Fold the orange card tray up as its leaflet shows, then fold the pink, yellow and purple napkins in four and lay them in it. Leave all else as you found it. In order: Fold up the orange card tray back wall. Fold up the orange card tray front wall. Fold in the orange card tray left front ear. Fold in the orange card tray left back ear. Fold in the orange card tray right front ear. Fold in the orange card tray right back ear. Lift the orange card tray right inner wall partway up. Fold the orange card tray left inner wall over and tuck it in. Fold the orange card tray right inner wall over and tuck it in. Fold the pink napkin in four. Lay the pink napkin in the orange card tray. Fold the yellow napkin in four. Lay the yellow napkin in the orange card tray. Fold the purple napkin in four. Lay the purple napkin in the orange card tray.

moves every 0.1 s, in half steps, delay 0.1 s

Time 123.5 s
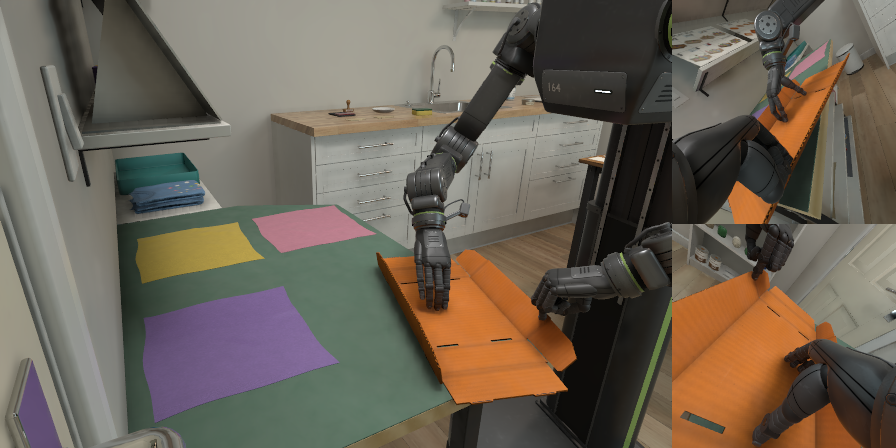C522 R551606423500600501498501400081t513490603i518589604m504590605r490590602l476588586e579557513 L588600390477596512586526456000t518463567i514457605m505464562r492467556l481467551e646511328

L507502456
Rm502491502 L507502456i501507497
L507502456i501504498
L507502458
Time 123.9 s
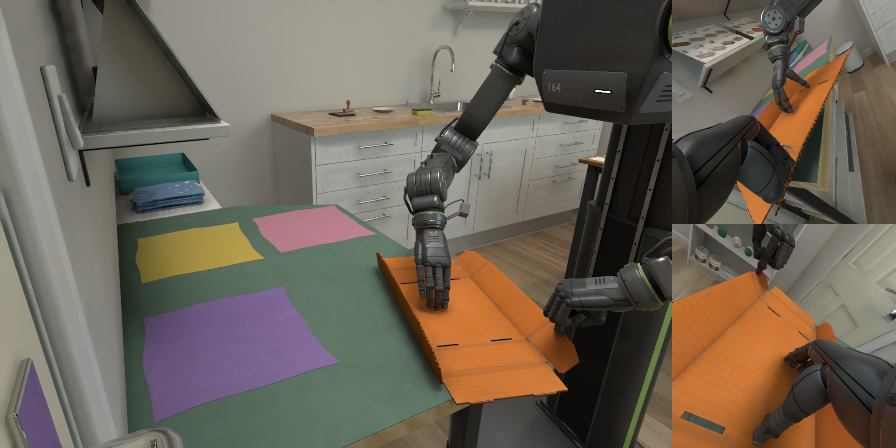C522 R551606423500600501498501400081t513490603i518589604m504590606r490590602l476588586e579557513 L589600382476596512586526456000t518463567i515462604m505464562r492467556l481467551e650508327

L504502465i500503499
L504502473i500502500
L502502486
Li500499500
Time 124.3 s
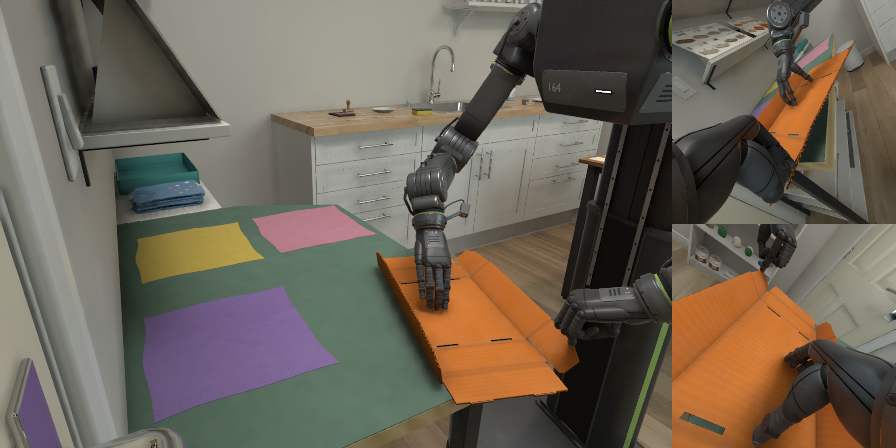C522 R551606423500600501498501400081t513490603i518589604m503589605r490590602l476588586e579557513 L590601375477597512586526456000t518463567i515464603m505464562r492467556l481467551e652506327

Li500501499
Li500501500
Li500499500
hold
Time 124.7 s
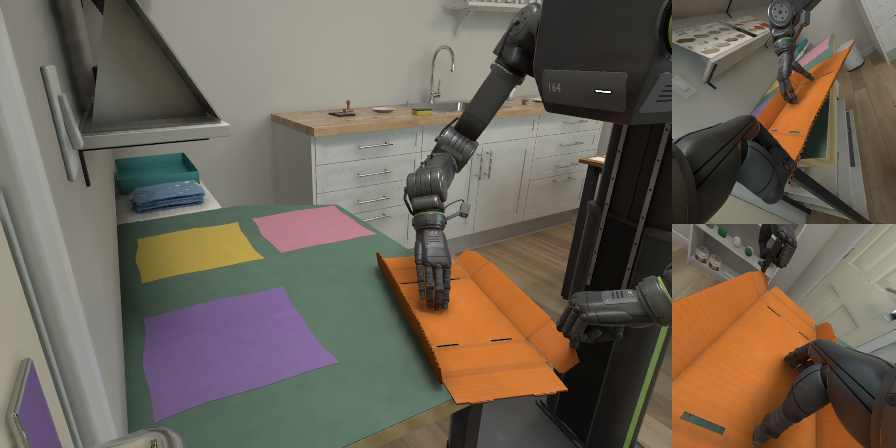C522 R551606423500600501498501400081t513490603i518589604m503589605r490590602l476588586e579557513 L590601374477597512586526456000t518463567i515463603m505464562r492467556l481467551e652506327

Li499497501
Li500499501
Rm502492502
Li500499500
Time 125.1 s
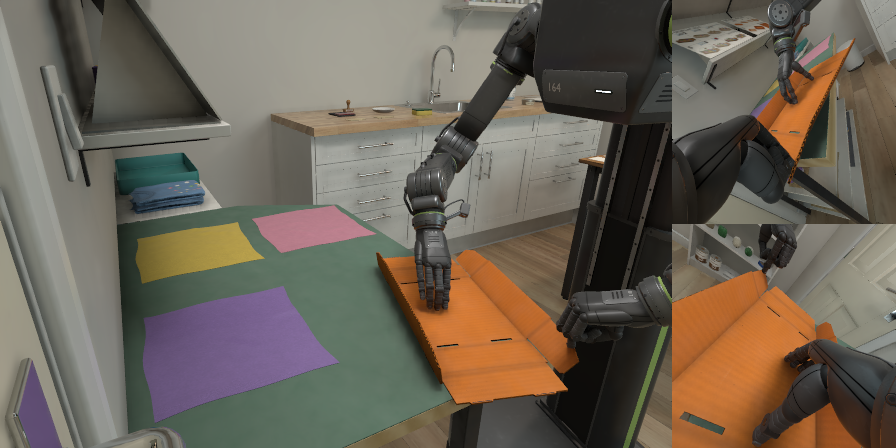C522 R551606423500600501498501400081t513490603i518589604m503589605r490590602l476588586e579557513 L590601374477597512586526456000t518463567i515460604m505464562r492467556l481467551e652506327

hold
L498498500
L494494501i499498501
L490490500
L486488500
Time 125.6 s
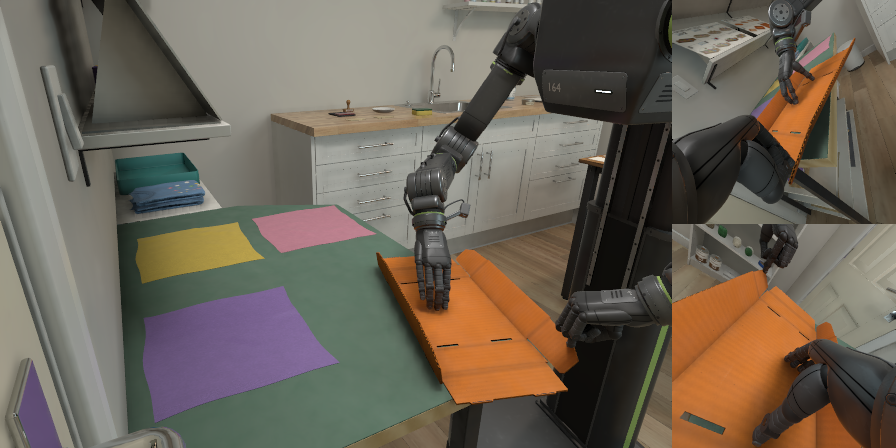C522 R551606423500600501498501400081t513490603i518589604m503590605r490590602l476588586e579557513 L590600374477597512586526456000t518463567i515461604m505464562r492467556l481467551e652505327

L484486499
L484486499
L486484500
L488482502
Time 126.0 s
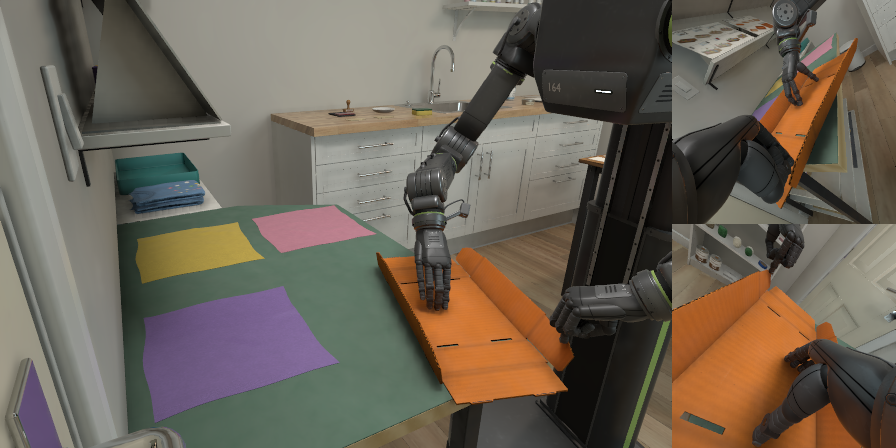C522 R551606423500600501498501400081t513490603i518589604m503590605r490590602l476588586e579557513 L587598374477597512586526456000t518463567i514459605m505464562r492467556l481467551e652505327

L492480503
L497478505
L503480508
L509482507
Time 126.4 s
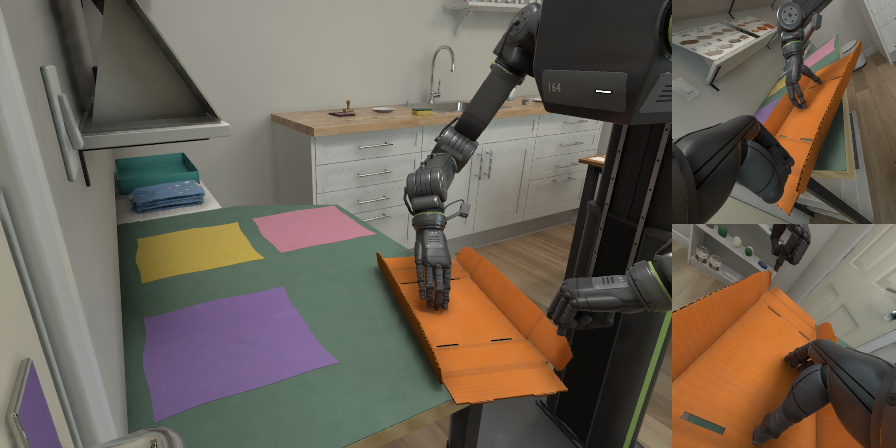C522 R551606423500600501498501400081t513490603i518589604m503590605r490590602l476588586e579557513 L586595374477597511586526456000t518463567i514459605m505464562r492467556l481467551e653503327

L511484506
L509488505
Rm502492503
hold
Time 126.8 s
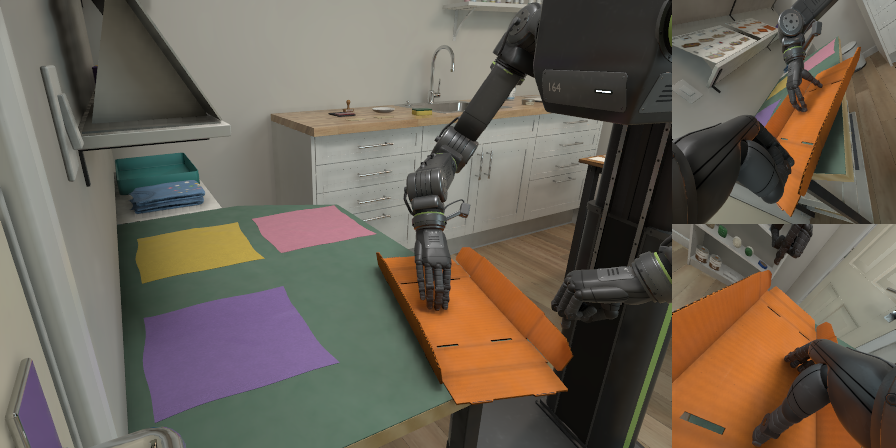C522 R551606423500600501498501400081t513490603i518589604m503590605r490590602l476588586e579557513 L587592375477597511586526456000t518463567i514459605m505464562r492467556l481467551e655501327

hold
L504500513
L507502527
L508504537
L509504539502500500500
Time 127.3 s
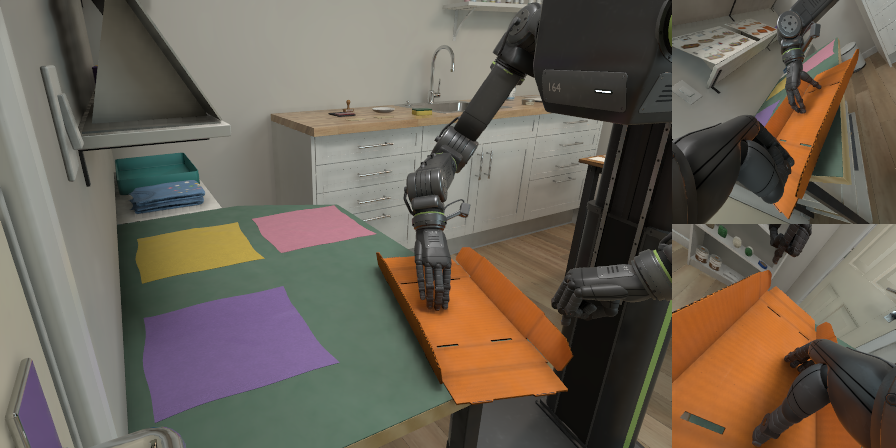C522 R551606423500600501498501400081t513490603i518589604m503590605r490590602l476588586e579557513 L588592377477597512586526456000t518463567i514459605m505464562r492467556l481467551e655501327

L509504539
L509504539
L509504539500500498500
L509504539e478514500
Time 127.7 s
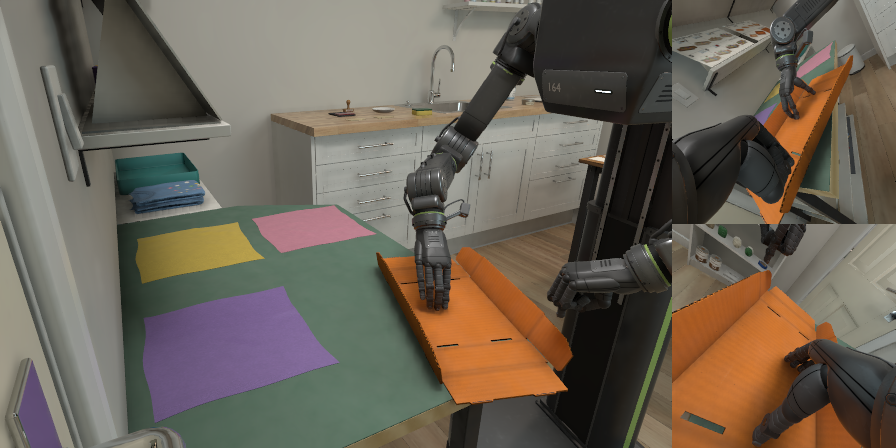C522 R551606423500600501498501400081t513490603i518589604m503590605r490590602l476588586e579557513 L589593383477596512586526456000t518463567i514459605m505464562r492467556l481467551e653504327

L508506537e478518502
Rm503492502 L504508538
L502516534
L497522529
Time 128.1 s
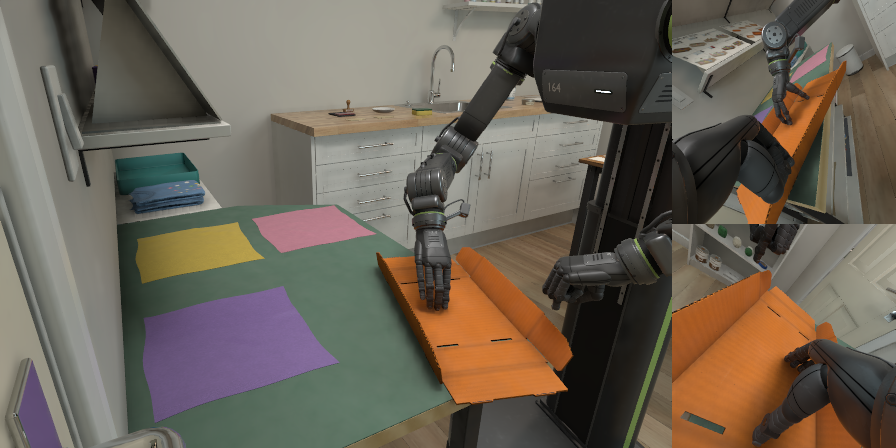C522 R551606423500600501498501400081t513490603i518589604m503590605r490590602l476588586e579557513 L591594390477597512586526456000t518463567i514459605m505464562r492467556l481467551e649507327

L494526525
L492528526
L486526525
L481522519
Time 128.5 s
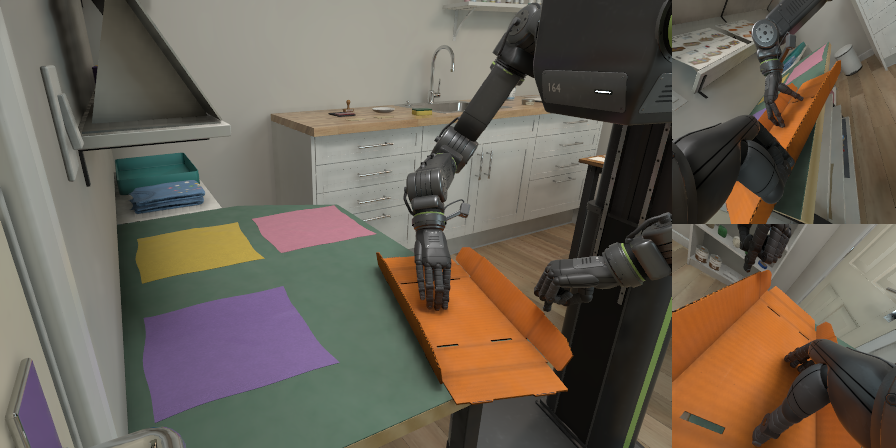C522 R551606423500600501498501400081t513490603i518589604m504590605r490590602l476588586e579558513 L590598395478597512586526456000t518463567i514459605m505464562r492467556l481467551e645513328

L476512512
Rm502492503 L471500507
L468490501i500501500
L467486497
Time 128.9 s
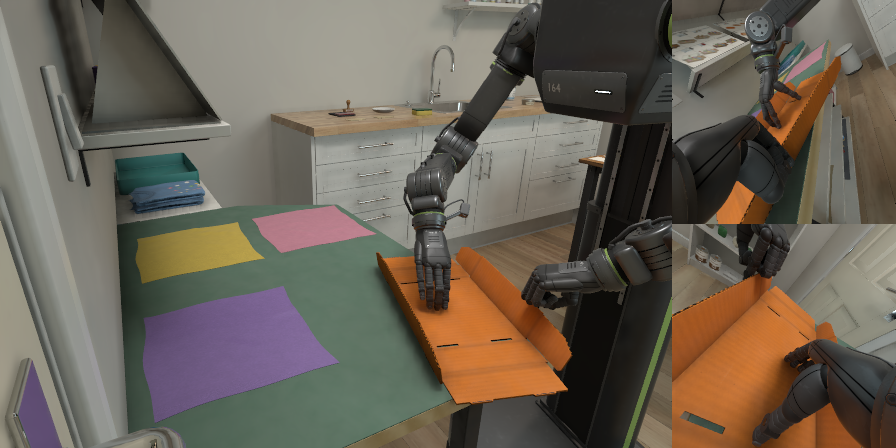C522 R551606423500600501498501400081t513490603i518589604m504590605r490590602l476588586e579558513 L586601397478597512586525456000t518463567i514460605m505464562r492467556l481467551e641516330

L465488496
L463490494i500499500
L463496494i500498501
L463502494i500498501
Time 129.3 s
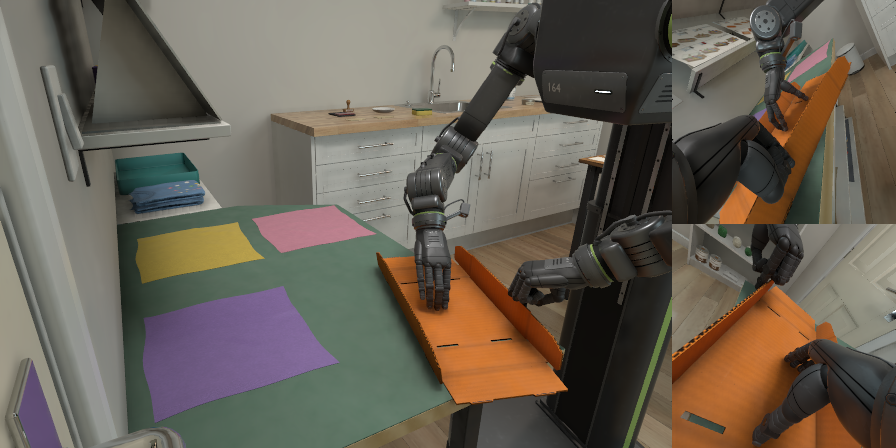C522 R551606423500600501498501400081t513490603i518589604m503590605r490590602l476588586e579558513 L580599396478597512586525456000t518463567i515462604m505464562r492467556l481467551e638516329

L463510496e470506505
L465514496i499496502
L475512496
hold
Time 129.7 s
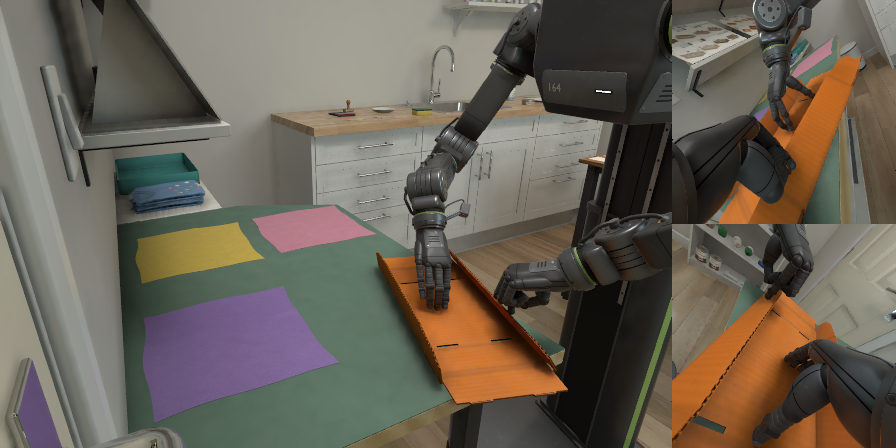C522 R551606423500600501498501400081t513490603i518589604m503590605r490590602l476588586e579557513 L574600396478597512586526456000t518463567i516465603m505464562r492467556l481467551e634517330

Li499494502
Li498493503
Li498492503
Rm503491502 Li498491503
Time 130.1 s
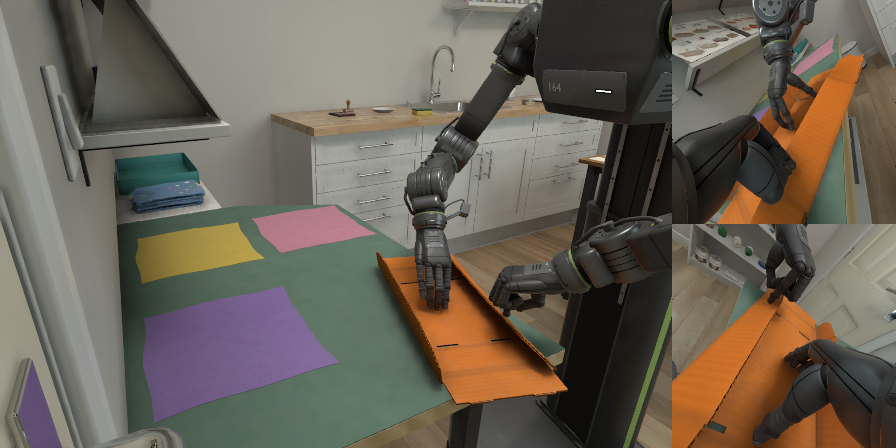C522 R551606423500600501498501400081t513490603i518589604m503590605r490590602l476588586e579557513 L573601396478597512586525456000t518463568i515465603m505464562r492467556l481467551e633517330

Li498490503
Li498489504
Li497488504
hold
